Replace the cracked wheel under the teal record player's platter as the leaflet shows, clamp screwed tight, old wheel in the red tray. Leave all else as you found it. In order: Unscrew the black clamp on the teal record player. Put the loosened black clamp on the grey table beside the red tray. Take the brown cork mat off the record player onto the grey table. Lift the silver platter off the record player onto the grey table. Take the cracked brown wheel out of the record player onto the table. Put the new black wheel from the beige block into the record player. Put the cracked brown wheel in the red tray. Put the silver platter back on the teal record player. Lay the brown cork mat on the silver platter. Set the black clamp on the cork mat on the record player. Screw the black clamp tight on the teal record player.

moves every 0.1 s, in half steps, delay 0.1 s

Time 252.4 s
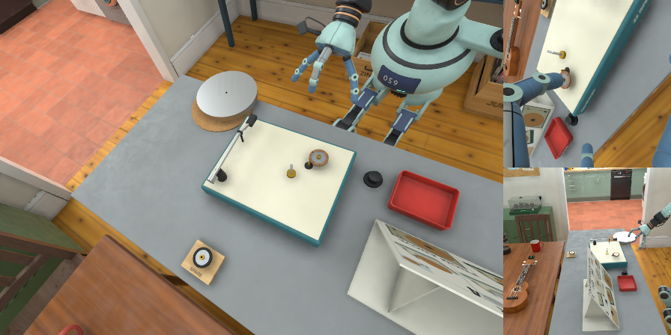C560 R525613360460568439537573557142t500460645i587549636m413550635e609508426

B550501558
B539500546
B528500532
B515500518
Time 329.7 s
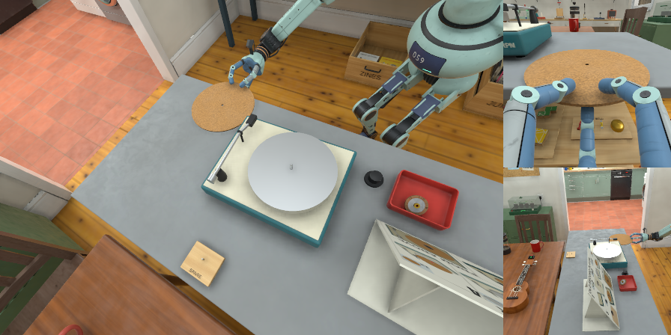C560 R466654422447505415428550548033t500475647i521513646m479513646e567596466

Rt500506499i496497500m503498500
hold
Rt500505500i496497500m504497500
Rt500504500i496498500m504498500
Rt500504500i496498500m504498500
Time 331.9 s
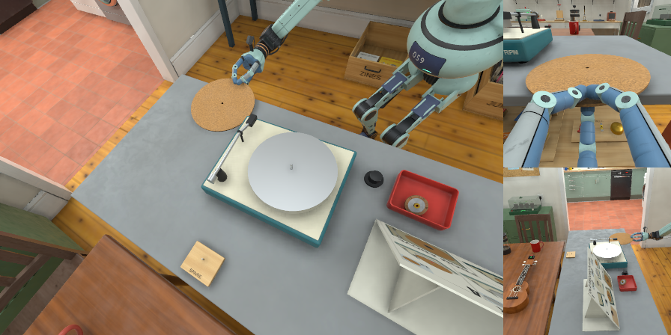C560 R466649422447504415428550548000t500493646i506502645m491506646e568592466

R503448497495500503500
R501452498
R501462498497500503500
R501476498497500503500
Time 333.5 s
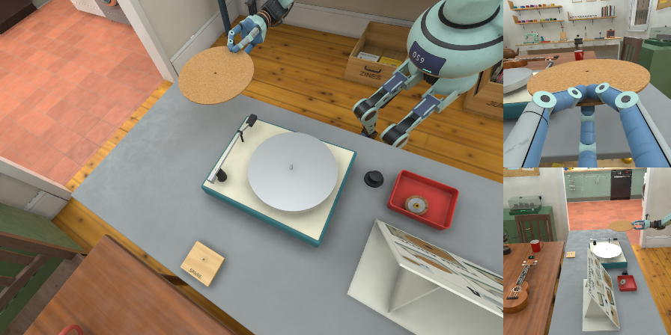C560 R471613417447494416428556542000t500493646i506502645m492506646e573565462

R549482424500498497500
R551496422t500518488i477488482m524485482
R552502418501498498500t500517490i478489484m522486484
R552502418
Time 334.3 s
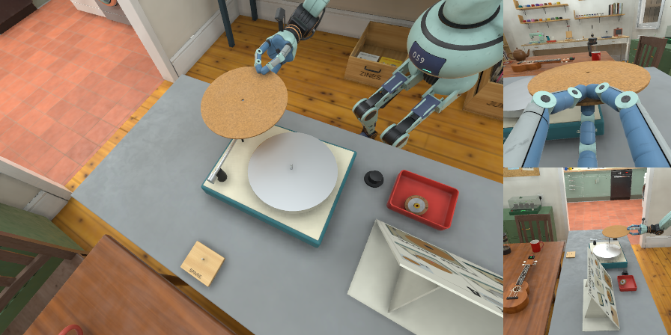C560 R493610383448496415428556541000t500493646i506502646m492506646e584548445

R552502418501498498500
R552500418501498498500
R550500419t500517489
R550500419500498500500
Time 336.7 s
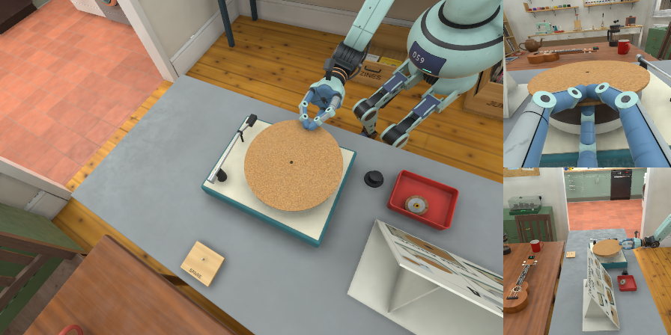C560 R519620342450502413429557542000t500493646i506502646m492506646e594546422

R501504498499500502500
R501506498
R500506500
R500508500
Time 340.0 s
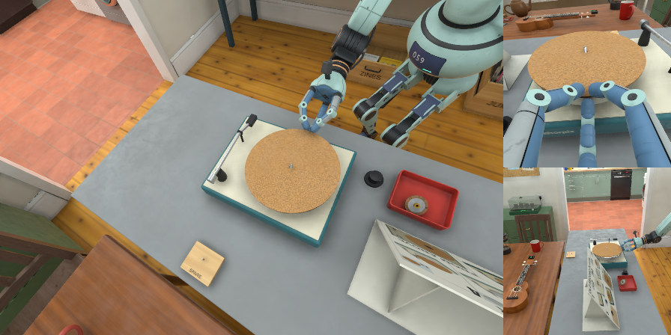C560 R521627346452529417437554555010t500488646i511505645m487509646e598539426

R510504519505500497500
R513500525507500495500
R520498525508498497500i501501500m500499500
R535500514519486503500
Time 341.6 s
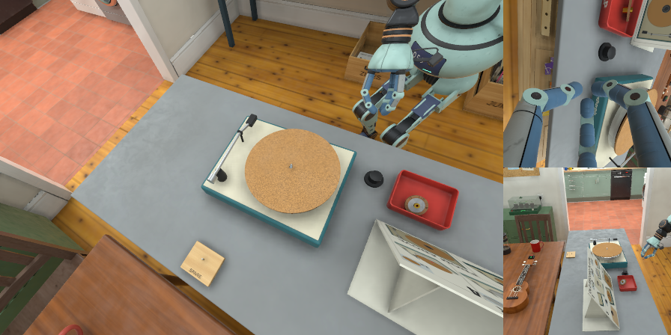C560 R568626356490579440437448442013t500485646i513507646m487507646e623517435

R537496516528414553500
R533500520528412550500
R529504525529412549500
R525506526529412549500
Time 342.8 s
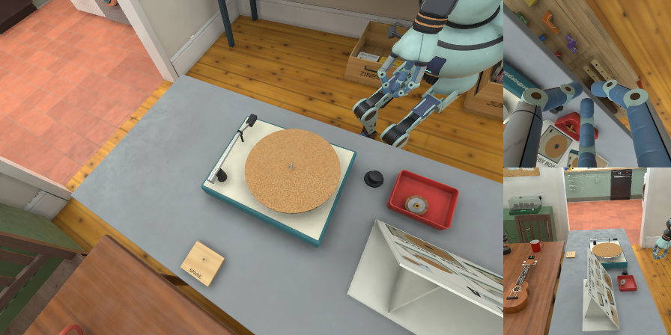C560 R579628373482596477597514482013t500485646i513507646m487507646e633512439

hold
R502500501502500501500
hold
R500500500
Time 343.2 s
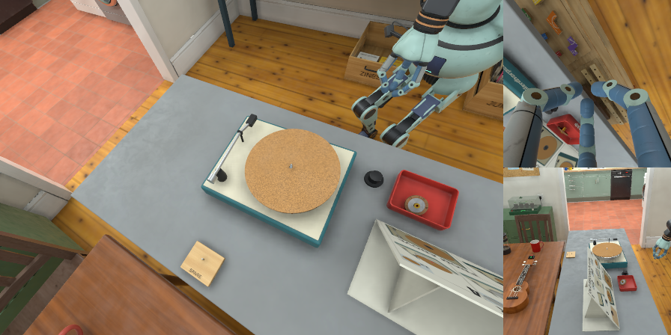C560 R579628373480596479598518489013t500485646i513507646m487507646e633512439

B501500501
B508499507
B519497517
B532495529
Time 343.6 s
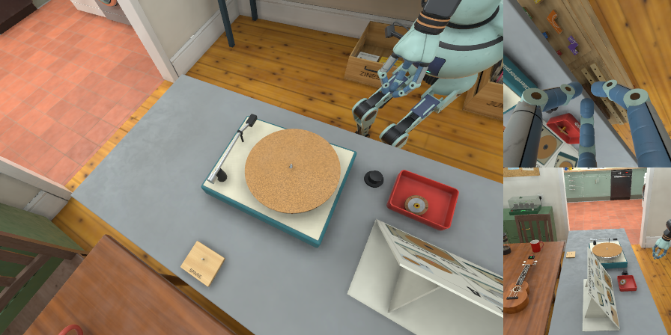C560 R578628372480596479598518490013t500485646i513507646m487507646e632512438

B544493540
B553492548
B560492555
B563492557
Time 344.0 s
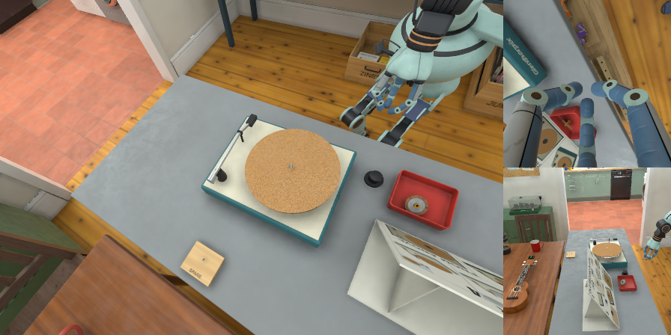C560 R571628356483596476598518502013t500485646i513507646m487507646e618512430

B561492555
B556492552
B549493546
B542494539
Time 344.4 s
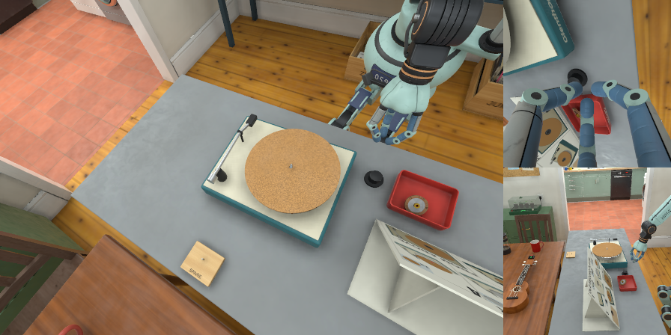C560 R564628333487596474597518518013t500485646i513507646m487507646e598512414

B531495528
B516497515
hold
hold
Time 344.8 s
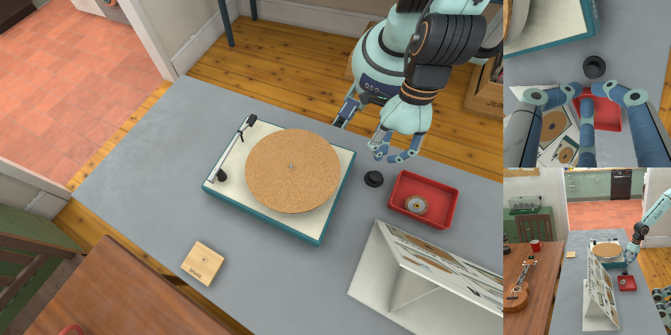C560 R562629323489596473595518525013t500485646i513507646m487507646e589512404

hold
hold
hold
hold
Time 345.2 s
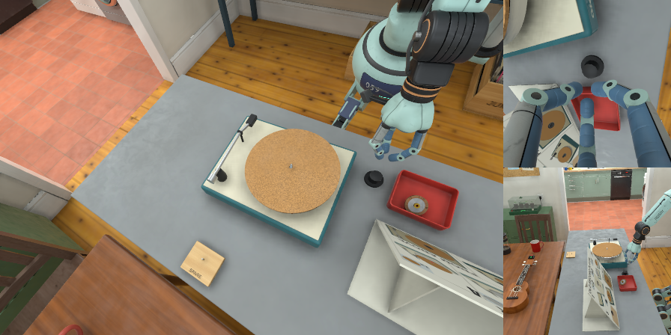C560 R562628324489596473595518525013t500485646i513507646m487507646e589512405

R491476498t500495500i505503500m495503500
R480452496t500484500i514509500m486508500
R458440493503504497500
R436440492507510495500
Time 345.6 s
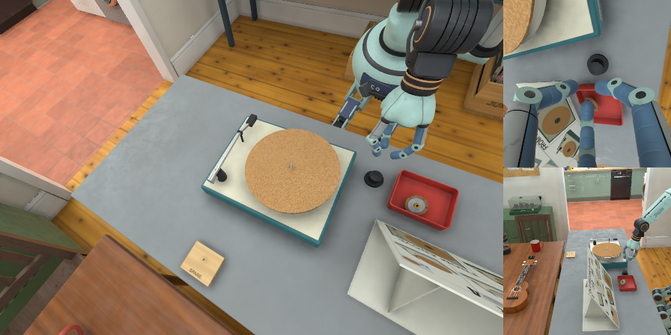C560 R559622323489596473595518525031t500475646i520512646m480512646e590511407

R411454490511516493500
R396478490515520492500
R387494490516524490500
R389500492515524492500
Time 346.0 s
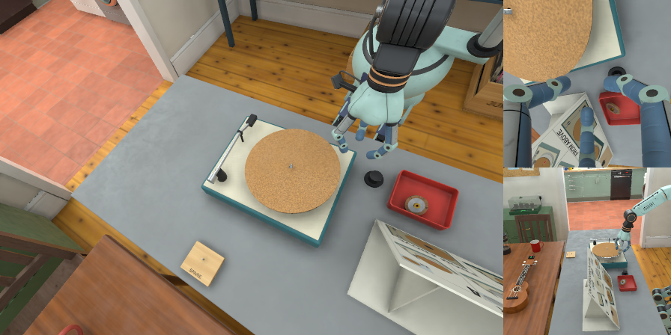C560 R540614321492598483599510514045t500469646i527516646m473515646e585514403

R387502493515524492500
R390504493515524492500
R399514492515522492500
R414526492511518493500
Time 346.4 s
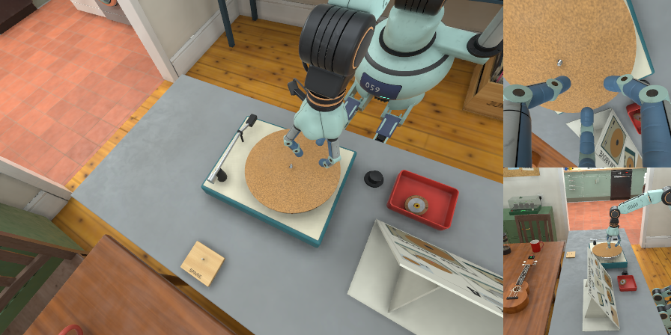C560 R516614320498600495600502496046t500469646i527516646m473515646e571525390

R449536495505510497500
R479540500503504500500
R494526500
hold
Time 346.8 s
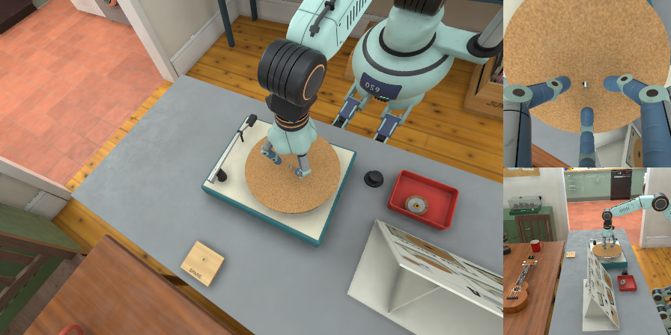C560 R506622320501600500599499490046t500469646i527516646m473515646e562535383

hold
hold
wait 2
R502500501
hold
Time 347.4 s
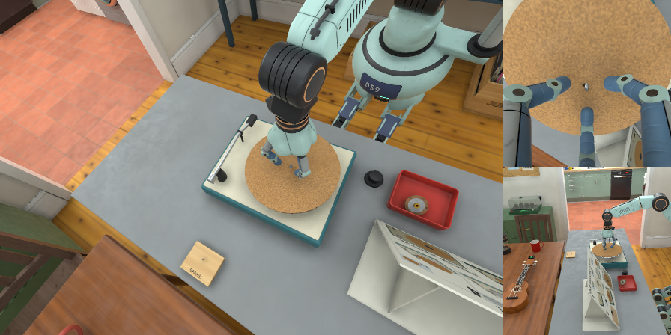C560 R506622320500600500599500490046t500469646i527516646m473515646e561535383

hold
hold
R500506500
R500514500
R500518500
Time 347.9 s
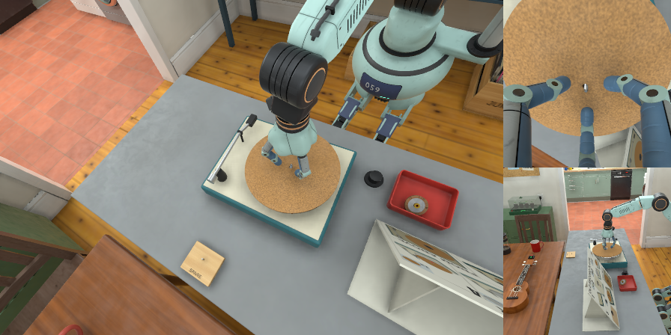C560 R506623320500600500599500490046t500469646i527516646m473515646e562535383

R500516500
R502510501
hold
R502504501
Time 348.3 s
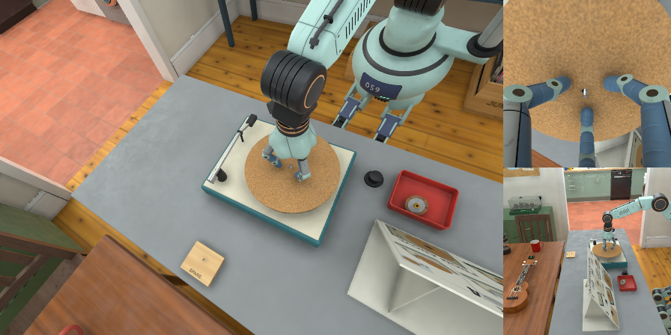C560 R507626320500600500599500490046t500469646i527516646m473515646e561536383

R502504501t500502499i497498499m503499499
R502506501t500506499i492495498m508496498
R503506500t500510497i488493496m513493496
Rt500509497i489493496m512493496
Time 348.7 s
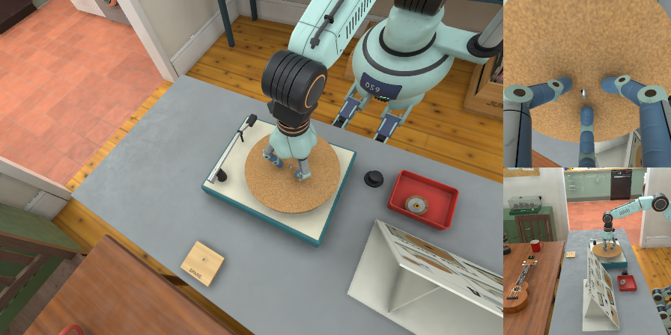C560 R507626320500600500599500490037t500472645i522513645m477513645e561536383

Rt500504499i496498499m504498499
Rt500498501i502502501m497502501
Rt500490503i512507504m488507504
Rt500488504i511507504
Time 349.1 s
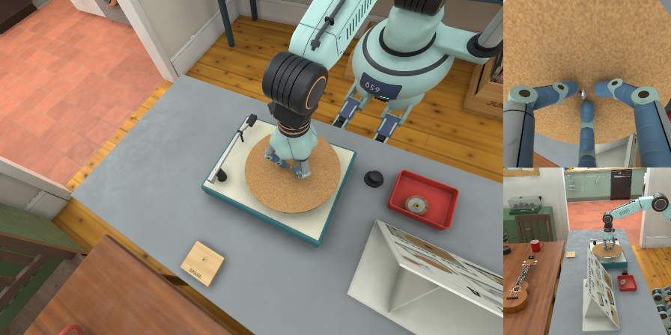C560 R507626320500600500599500490025t500477644i517510643m483510643e561536383

Rt500489503i511506503m490506503
Rt500492503i509505503m492505503
R500502500t500489501i513507502m488507502
R500490500t500476500i524513501m477513501
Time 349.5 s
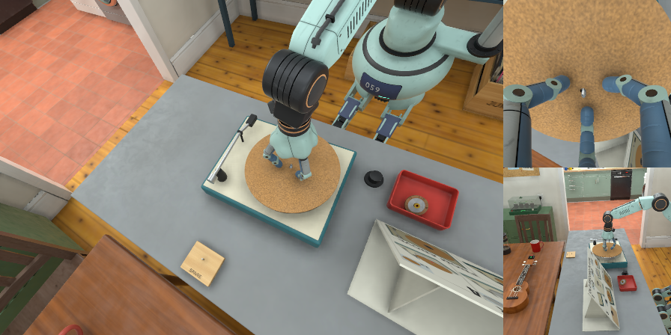C560 R507626320500600500599500490046t500467647i527515646m474515646e562536383

R499476502t500463496i535520497m465520497
R494472500501494498500t500464497i532519497m467519497
R490480497501486496500t500470498i527516498m472516498
R485492493500482494500t500474494i525515492m474515492
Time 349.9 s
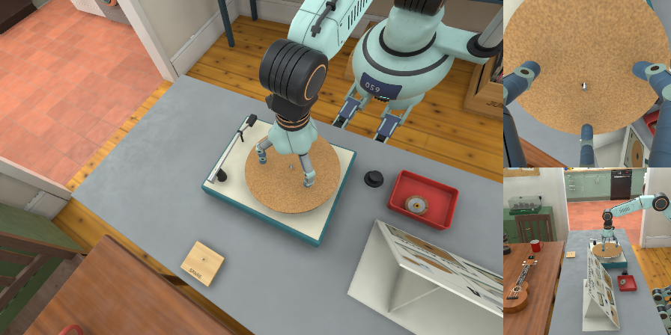C560 R506621320501600500600499493128t500427645i562536646m438536646e562535384

R484496494501480496500t500482493
R485500495501480496500t500492495
R485500493501482496500t500497498i504502497
R485500493500482494500t500498499
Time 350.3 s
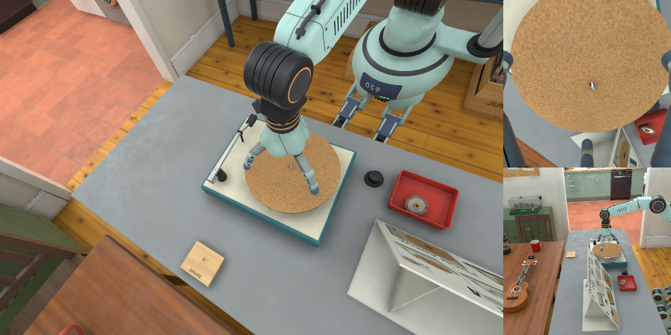C560 R503620319504600501600495507142t500406639i582548639m418547639e559539382

R485500493500480494500t500498499
R484500494501480496500
R484500494501482496500
R484502494501482496500
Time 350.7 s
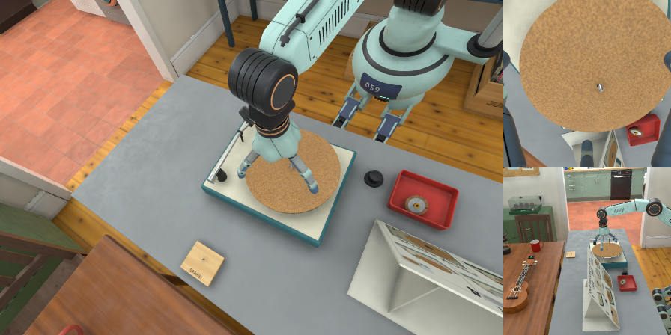C560 R500620317508600503597492522142t500404638i583548638m417548638e555545379

R487502494501482496500
R488510495501484496500
R493518496500488497500
R494522498
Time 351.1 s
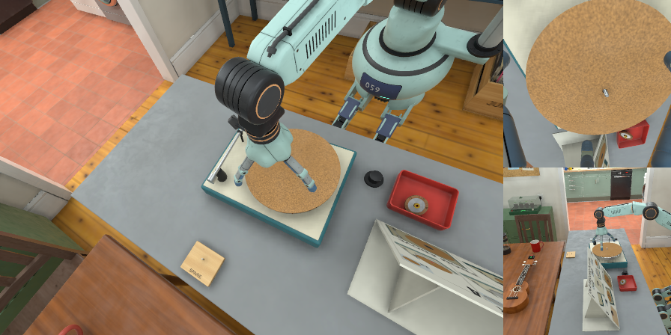C560 R497622316511599504593488534142t500404638i583548638m417548638e551552377

R498520499
R500522500500500500500
R500520500
R500512500
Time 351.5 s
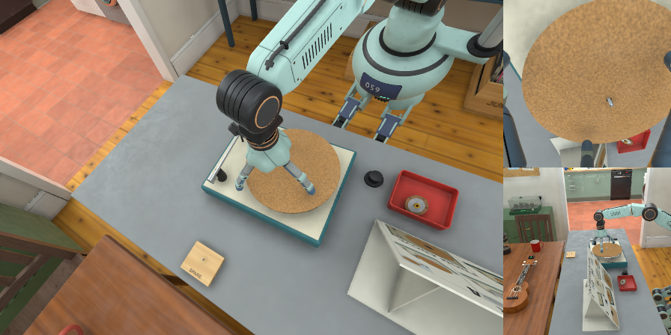C560 R497626316511599504593488535142t500404638i583548638m417548638e550553376

hold
hold
R504502501
R509506502
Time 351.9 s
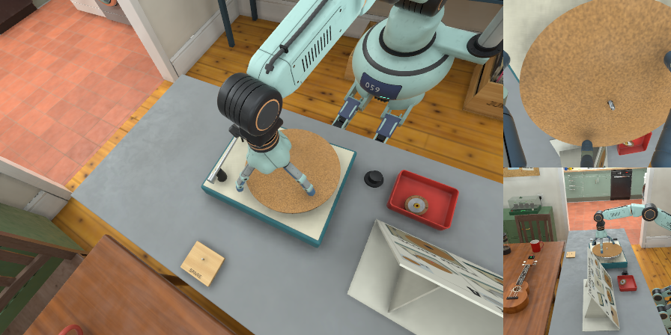C560 R497627316511599504593488535142t500404638i583548638m417548638e550554376

R510504503
R507502504
R506500502
R506500502
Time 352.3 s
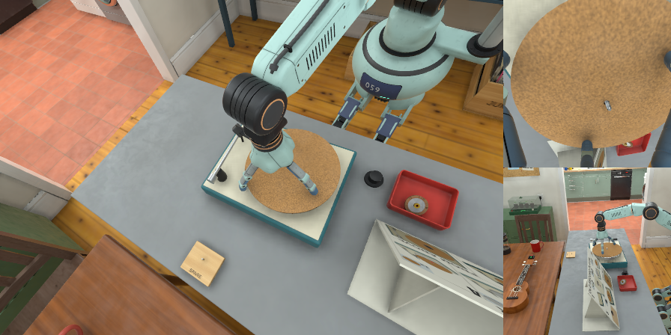C560 R499628317511599504593488535142t500404638i583548638m417548638e551551377

R504500501
R504500501
R504500501
hold
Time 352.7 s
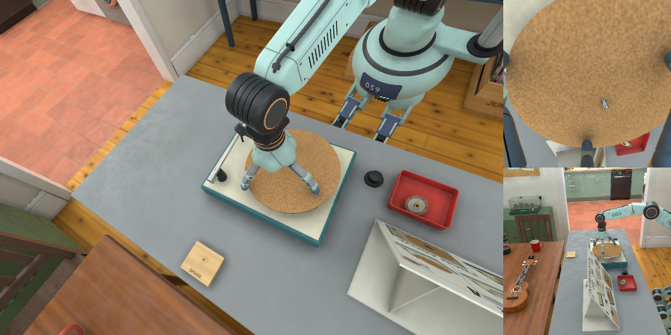C560 R500628317511599504593488535142t500404638i583548638m417548638e552550377

hold
hold
R498488499
R496474499
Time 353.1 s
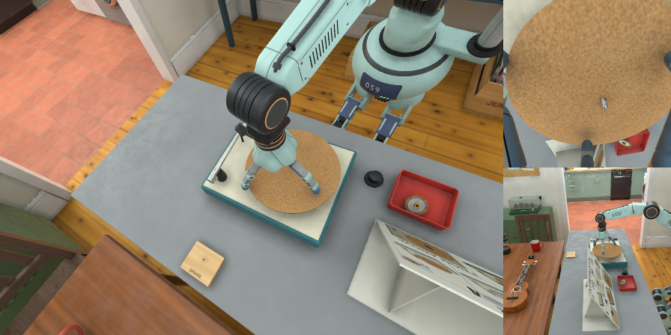C560 R500628317511599504593488535142t500404638i583548638m417548638e552550377

R497462500
R499456502
R500470500
hold
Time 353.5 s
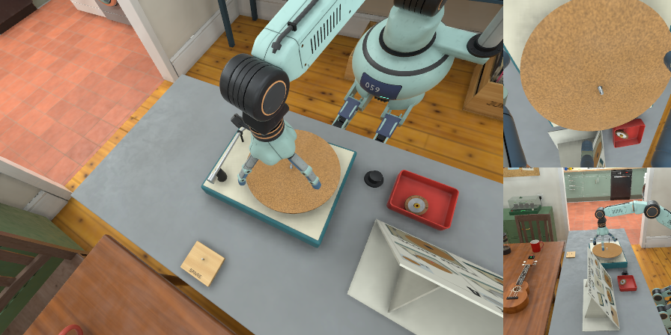C560 R499620317511599504593488535142t500404638i583548638m417548638e552549378

hold
hold
R524492502497492503500t500508505i495497504m506497504
R554484504496484507500t500514509i489494508m511494508
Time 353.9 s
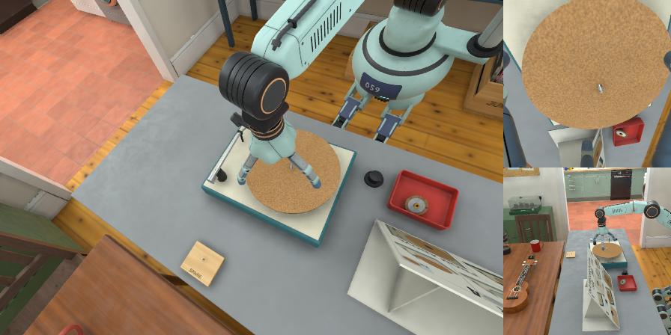C560 R500620317511599504593488536142t500404638i583548638m417548638e552549378

R583476505495480512500m511494508
R597478507495480512500t500510504i489494505m510494505
R610486507495490509500t500508501i489494502m511493502
R614494508496500507500t500506500i491495501m510494501
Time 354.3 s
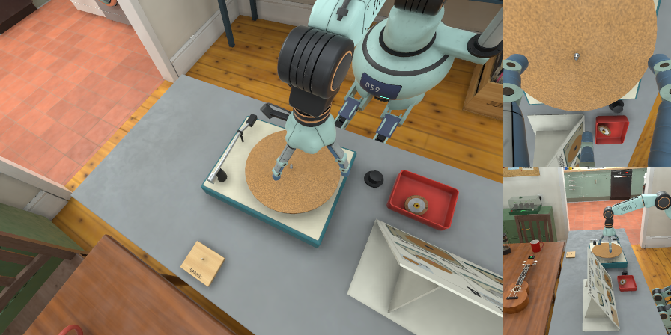C560 R518615318502600501587497549142t500419647i570541646m430541646e566532384

R617502505499512504500t500504500i489493500m510494500
R615508504500520500500t500504500i489493500m510494500
R611516503500524497500t500509500i489494500m510494500
R604524502500524497500t500509500i489494500m510494500
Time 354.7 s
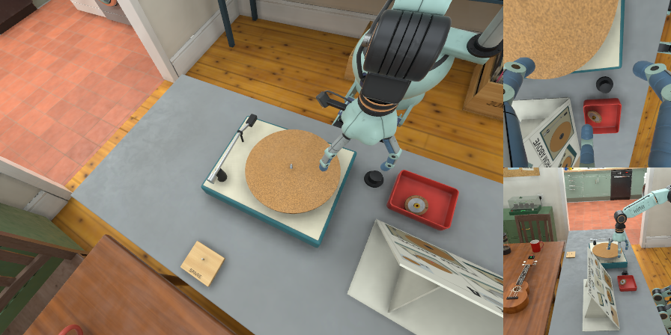C560 R543616319499600500592501539120t500426647i557533646m443533647e579521391

R585542499501518498500t500509500i489494500m510494500
R559560498501512498500t500508500i489494500m510494500
R537570497t500508499i489494500m510494500
R518570497498502499500t500509499i489494500m510494500
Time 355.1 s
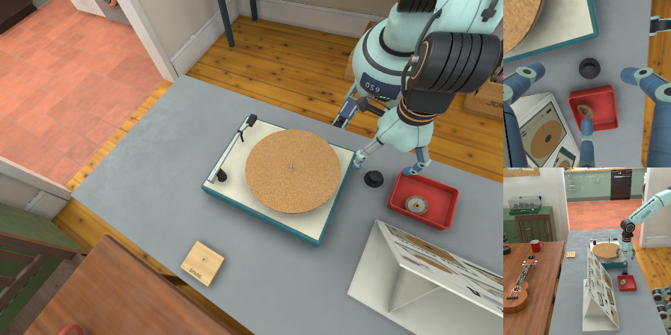C560 R560626319500600500596500528093t500438647i544526646m455526647e584519391

R508562497t500510500i490494500m510494500
R505548497t500510500i490494500m511494500
R504526498t500510500i491494500m511494500
Rt500512500i496497500m505498500
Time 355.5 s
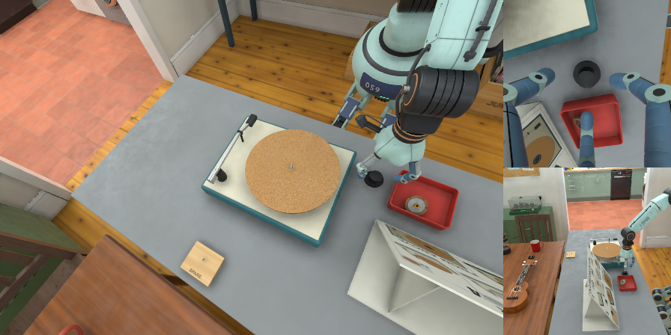C560 R562639319500600500596500528067t500450647i532519646m467519647e583523386

Rt500512500i496498500m504498500
R499500502t500512500i498499500m502499500
Rt500503500i495497499m506497499
R500500500t500512497i482490494m518489493
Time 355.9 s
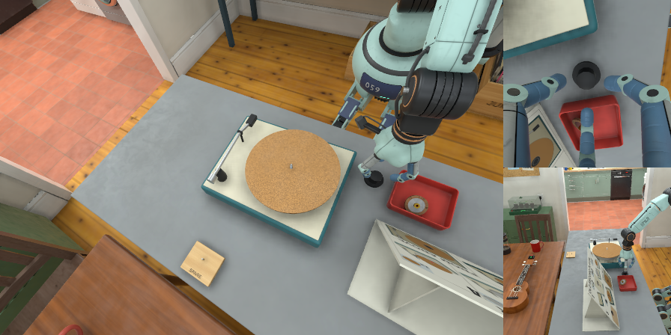C560 R562639319500600500596500528049t500465647i527516646m472516647e583523386

R500502500t500505500i499499500m502499500
R498516499
R498532499t500500501
R498536499
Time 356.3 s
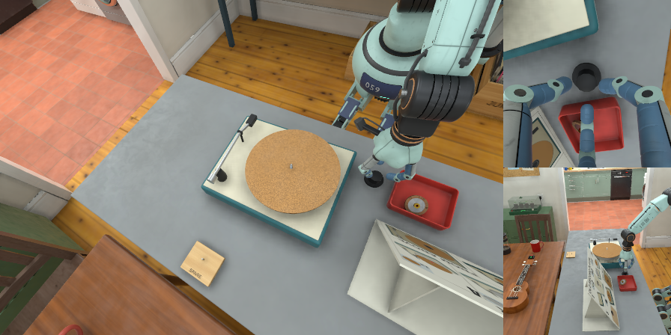C560 R561641319500600500596500528039t500470646i523513646m477513646e582524385

R498534499t500501500
R498526499
R499520502
R500510500
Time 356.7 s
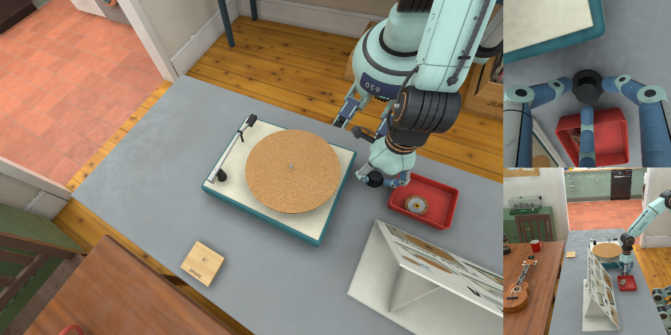C560 R561648318500600500596500528041t500471646i525514646m475514647e581527381

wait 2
Rm499500500
Rt500504500i496498500m504497500
hold
Rt500504500m504498500
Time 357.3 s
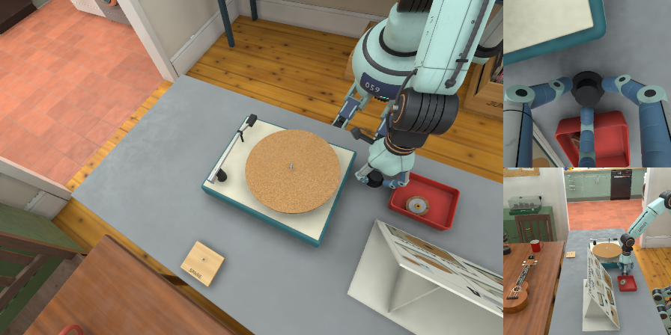C560 R561649318500600500596500528040t500472646i525514646m476514647e581527381

Rt500504500i496498500m504498500
Rt500504500m504498500
Rt500504500i496498500m504498500
Rt500499500i499500500m501500500
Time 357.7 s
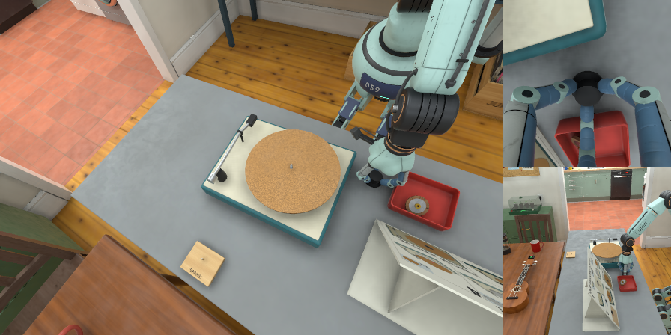C560 R561649318500600500596500528029t500478646i520512647m481511647e581527381

Rt500509496i488493494m513493493
Rt500519491i476486486m524486485
Rt500526486i469482478m531482477
Ri470483479m530483479
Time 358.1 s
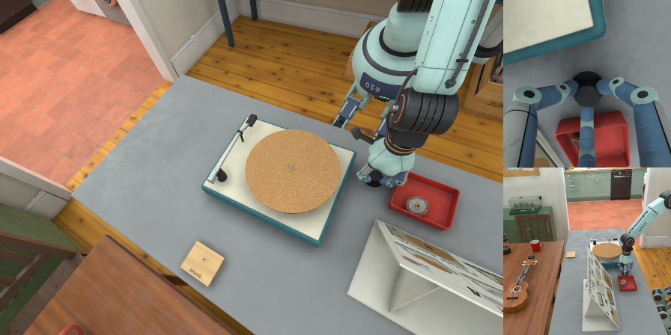C560 R561649318500600500596500528025t500480646i518510646m483510646e581527381

hold
Rt500523487
hold
hold
R499476502
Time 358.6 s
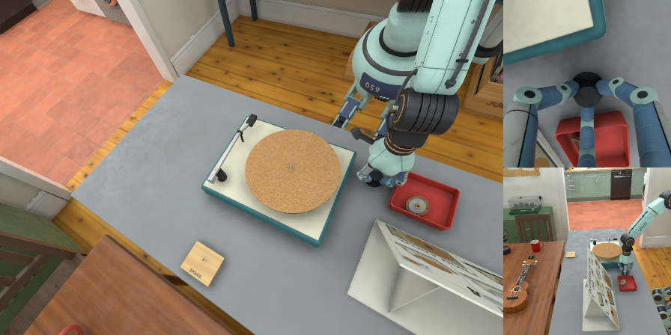C560 R561649318500600500596500528024t500480645i518510645m483510645e581527381

R499448502
R497424503
R496412502
R494404500
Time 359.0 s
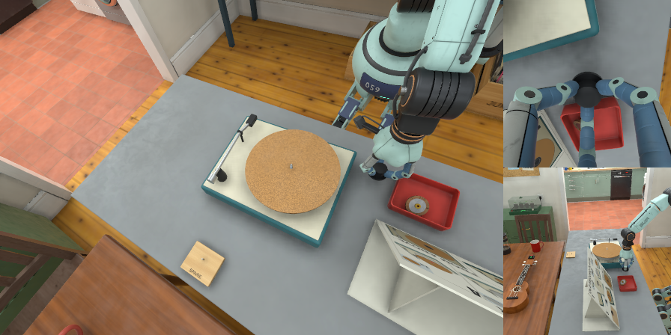C560 R561637319500600499596500527024t500480645i518510645m483510645e583523386

R490404502
R470416501503496500500
R446428501503490500500
R419456502500486500500
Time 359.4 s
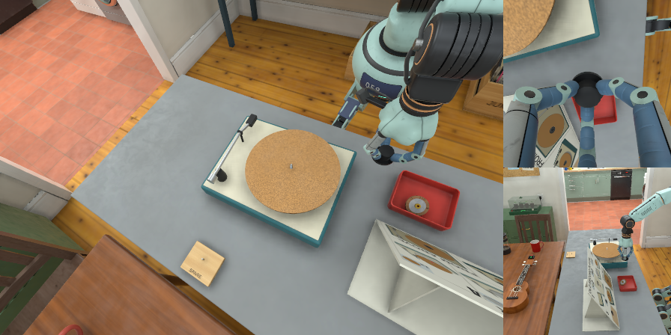C560 R556617319500600500596500530024t500480645i518510645m483510645e585518394

R401482502500482500500
R392496500500482500500
R392500500500482500500
R391500501502480501500
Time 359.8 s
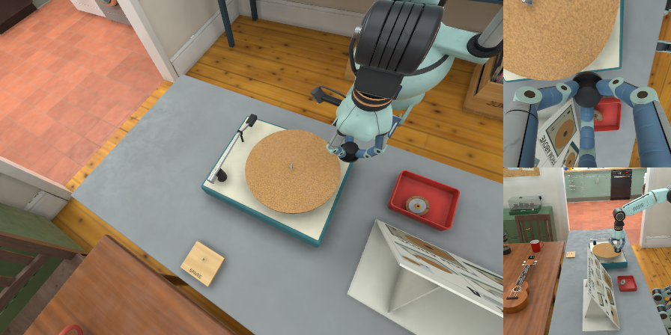C560 R534612319501600500591499542024t500480645i518510645m483510645e578521392

R394500501500480503500
R398506499499482502500
R411514500499484502500
R442528500500490503500
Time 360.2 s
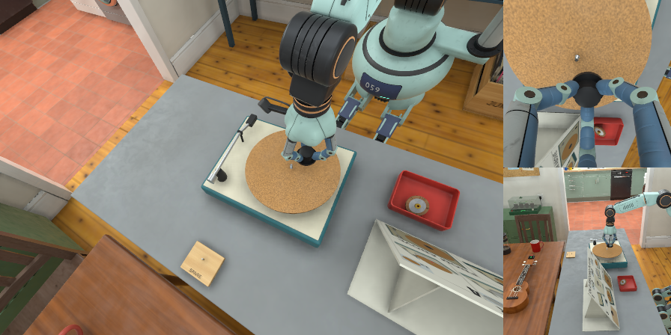C560 R512613319501600500584499554024t500480645i518510645m483510645e567530386

R473534501500496503500
R494524500
hold
hold
